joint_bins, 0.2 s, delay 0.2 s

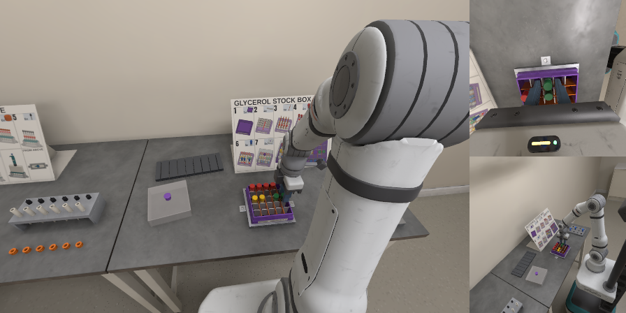R joints 13 9 134 0 38 77, 402 -81 868, -1 0 -100, -100 1 1, 29. Torso joints 402. Base. Camera 6 140 1439, 73 -9 -68, -12 -99 0

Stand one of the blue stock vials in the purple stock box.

152 126 126 128 131 104 67 128 128 128 128
